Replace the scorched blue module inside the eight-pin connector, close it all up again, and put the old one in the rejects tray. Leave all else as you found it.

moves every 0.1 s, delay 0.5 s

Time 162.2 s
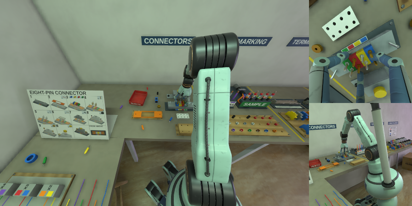C546 R551640389498600501452498588061t500460647i531518647m465520646e536529318 E455545

R449496485500511500500
R448498484500512500500
R448499484499512500500
R449500484499512500500
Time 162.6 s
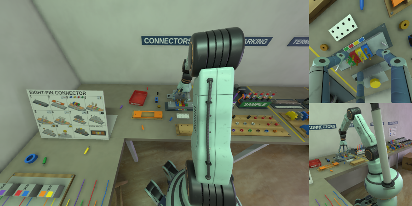C546 R547630388500600501454499589075t500457647i545527650m463521647e534526314 E455545

R448501484500512501500
R448501484500512501500
R449500484500512501500
R451501485500511501500
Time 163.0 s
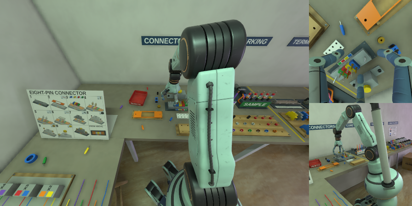C546 R523628380501600500473500596090t500447647i546527646m455526646e525522305 E455545

R459508488500510501500
R470516491500507500500
R484520496500504500500
R495520498
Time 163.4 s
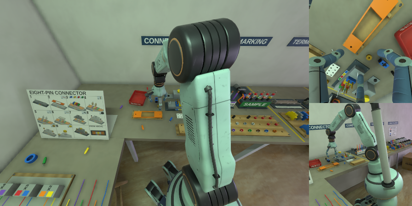C546 R503628374501600500488500599090t500447647i546527646m455526646e521521301 E455545

R500513500
hold
hold
hold
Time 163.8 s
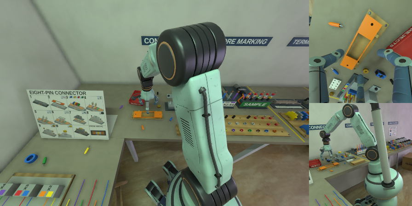C546 R487633369501600500501500600090t500447647i546527646m455526646e515523301 E455545

R500508499500499500500
R500516498
R500521498
R500521499
R500517500
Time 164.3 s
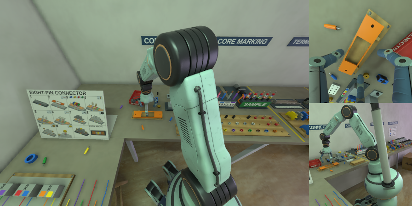C546 R487637369501600500502500600090t500447647i546527646m455526646e514524303 E455545

R500512500
hold
hold
R500500500
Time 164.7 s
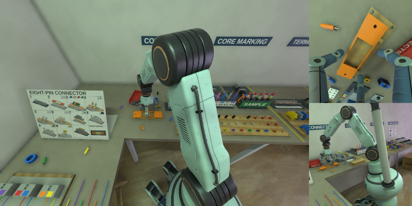C546 R487643368501600500501500600090t500447647i546527646m455526646e513526306 E455545

Rt500511500i490494500m509495500
Rt500504500i495497500m504497500
Rt500504500m503498500
Ri496497500m504497500
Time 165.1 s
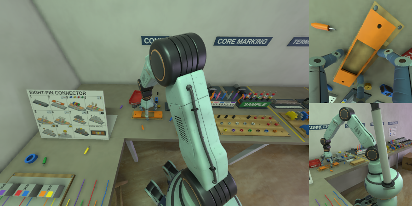C546 R487648368501600500501500600090t500447647i546527646m455526646e511528308 E455545

hold
hold
Rt500504500
Rt500507499i495497499m506497499
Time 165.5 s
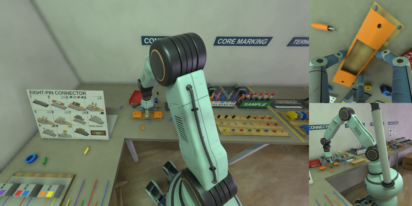C546 R487648368501600500501500600079t500452647i541524646m459524647e511528308 E455545

Rm505497499
Rt500508499i494495499m506495499
hold
Rm505494499
hold
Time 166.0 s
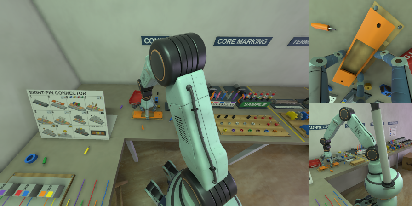C546 R487648368501600500501500600074t500453647i538522647m462522647e511528308 E455545

R500496500
R500488500
R501476500
R502464500i497495499m503494499
R511463504
R527472510
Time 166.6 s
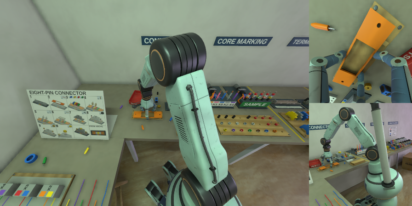C546 R487648368501600500501500600070t500454647i536522646m464522646e512528308 E455545

R541484515499500500500
R549493518
R552498520
R555500520
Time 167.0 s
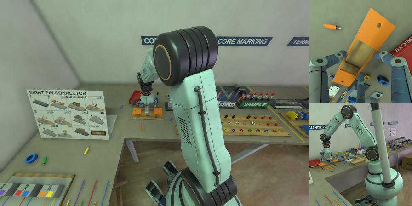C546 R489635369500600501501499600071t500454647i536522646m464521646e515523302 E455545

R554501519500501500500i498495500m503494499
R554501519
R554500520
R554500520
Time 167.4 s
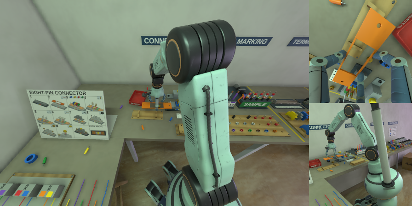C546 R509630376500600500501500600070t500454647i536522646m464521646e521522303 E455545

R549501517
R540503514
R528507510
R515513506
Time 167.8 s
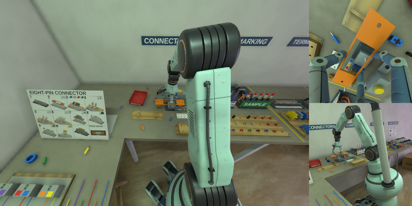C546 R529631383499600500502500600071t500453647i536521646m464521646e526524308 E455545

R505513502
hold
hold
hold
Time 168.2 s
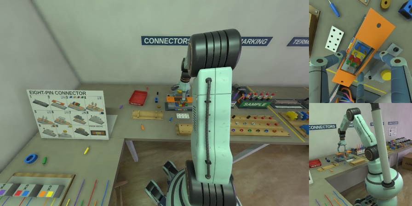C546 R549631391500600500501500600071t500453647i536521647m464521646e534527315 E455545

R500503501499501499500
R500505503498501499500
R500507502498500500500
R500507501
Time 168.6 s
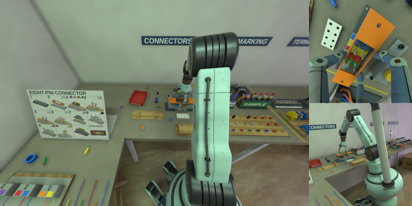C546 R551635392500600500502500600071t500453647i536521647m464521646e535530318 E455545

R500509500
R500511500
R500513500
R500512500
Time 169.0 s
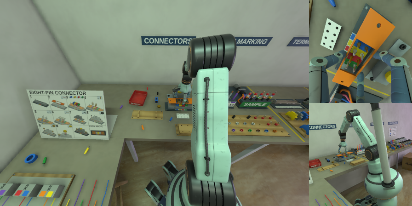C546 R551637392501600498502502600071t500453647i536521647m464521646e535531319 E455545

R500510500
R500508500
R500505500
Rt500506499i499496499m502496499
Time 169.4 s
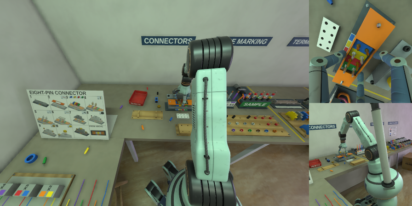C546 R551641392501600498502502600071t500453647i536521647m464521646e536532321 E455545

Rt500502500i500499500m501499500
Rt500499500i501501500m499501500
Rt500497500i503502500m497502500
Rt500495500i505503500m495503500
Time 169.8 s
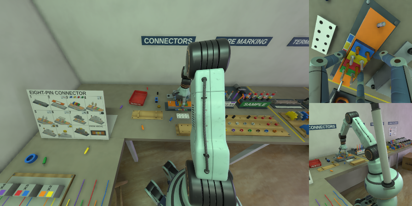C546 R551645392501600498502502600071t500453647i536521647m464521646e536534323 E455545

Rt500492500i510505500m490505500
Rt500496500i508504500m492504500
Rt500499500
Rt500502500
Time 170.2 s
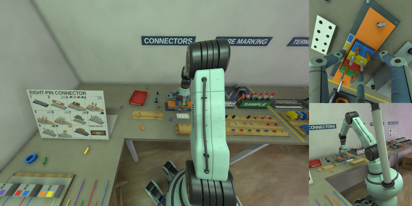C546 R551645392501600498502502600073t500452647i536522646m464521646e536534323 E455545

hold
hold
R501489500
R501477499
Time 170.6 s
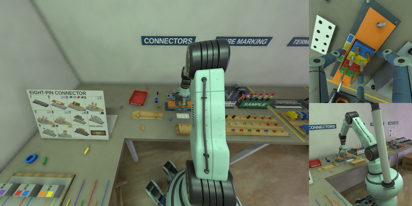C546 R551645392501600498502502600090t500446647i546527646m455526646e536534324 E455545

R500466496
R499462490t500505500i495497500m505497500
R499471473501500500500
R498485456t500505500
R498498449501500500500t500505500i496497500m504497500
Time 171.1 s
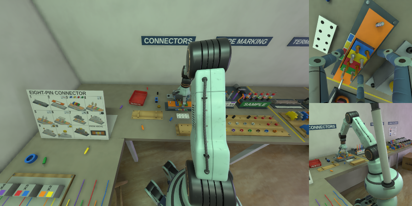C546 R551642392501600498502502600090t500447647i546527646m454526646e536533323 E455545

R498508453t500501500i499499500m501499500
R499519470500500501500t500504500i494497500m506497500
R500528486t500501500i499500500m501500500
R500529496t500504500i495497500m505497500
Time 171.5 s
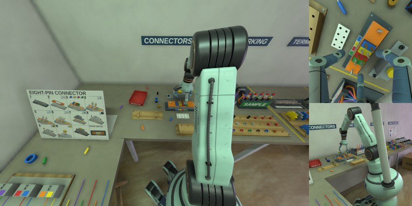C546 R551629384501600499502501600082t500451647i542524646m458524646e535526312 E455545

R500525499t500501500i501500500m499500500
R500514499i501500500
R500505500i501501500m499501500
hold
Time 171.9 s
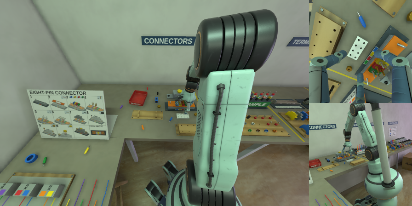C546 R551634367500600501502499600073t500455647i538522646m462522646e532519300 E455545

hold
R500508500
R500517499
R500519499
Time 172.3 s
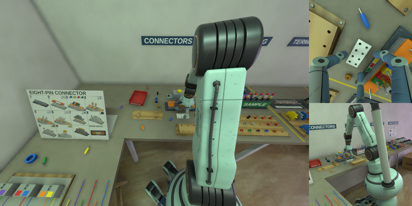C546 R550643366500600500502500600071t500456647i538522646m462521646e533521305 E455545

R500515500
R500508500
hold
R499500500
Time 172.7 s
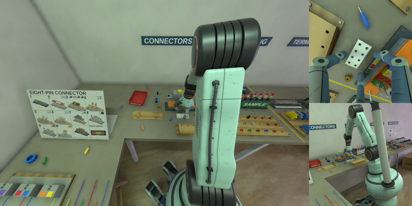C546 R551647366500600500502500600071t500456647i538522646m462522646e533523308 E455545

Rt500512500i490494500m510494500
hold
Rt500513500i490494500m510494500
Rt500502499i499499500m500499500
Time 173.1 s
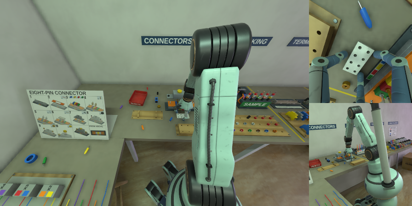C546 R551651366500600500502500600071t500456647i538522646m462522646e534524310 E455545

Rt500505498i496497499m504497499
Rt500508497i492494497m508494497
Rt500510497i490493497m510493497
Rt500512497i490492497m509492497
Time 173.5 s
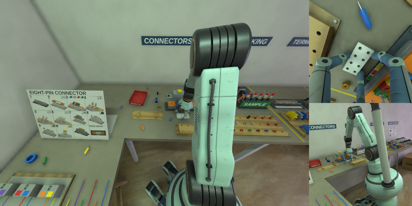C546 R550651367500600500502500600056t500464648i531519647m469519647e534524310 E455545

Ri493493498
Rt500511497i495492498m506492498
hold
R500496500
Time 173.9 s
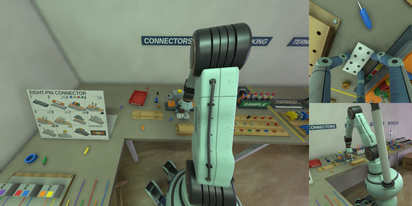C546 R550651366500600500502500600053t500465647i529518646m471518646e534524310 E455545

R500489500i492493497m508493497
R501479500
R501468500
R500461503
R500461508
R501470521
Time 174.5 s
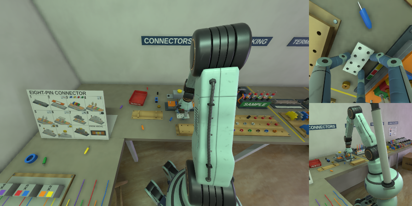C546 R550650366500600500502500600051t500465647i527518646m473518646e534524310 E455545

R501484539
R501495547
R501500545
R500504533
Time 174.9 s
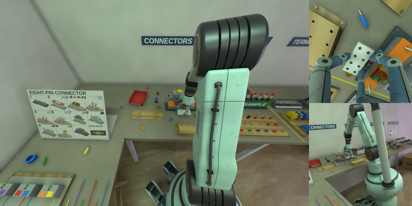C546 R550637367500600500502500600049t500465647i526518645m475518645e533520302 E455545

R500509519
R500509509
hold
hold
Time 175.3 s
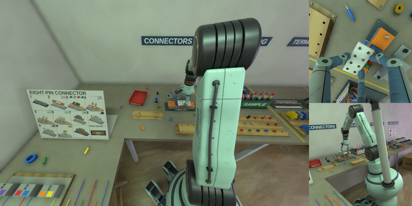C546 R551629381500600499502501600049t500465647i525518645m475518645e534523308 E455545

hold
R500503499500500499500
R500506499499500498500
R500508500
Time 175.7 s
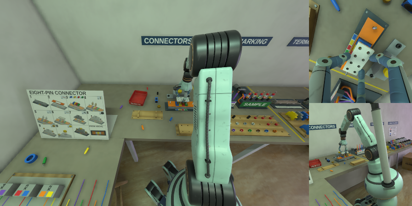C546 R551632391500600499502501600049t500465647i525518645m475518645e535528316 E455545

R500509500
R500511500
R500512500
R500511500
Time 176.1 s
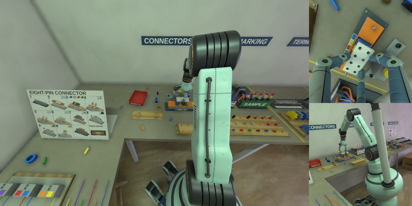C546 R551633391501600500502500600049t500465647i525518645m475518645e535529317 E455545

R500508500
R500504500
hold
hold
